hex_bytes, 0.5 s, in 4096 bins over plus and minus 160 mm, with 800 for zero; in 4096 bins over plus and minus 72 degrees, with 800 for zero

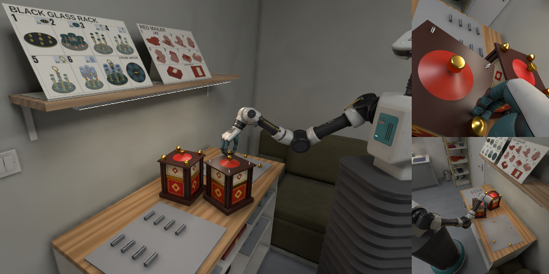R 132 487 1145, 0 100 1, -86 1 -50, 29, tips 15 25 124, 23 69 125, 6 68 125, -10 40 66, -21 39 59. Base. Camera 724, 0 33 94, 100 0 0

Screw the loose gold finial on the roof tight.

7FA80D7F58047FF44BF228038897E98007A78018007B67F5800800800800800800800800800
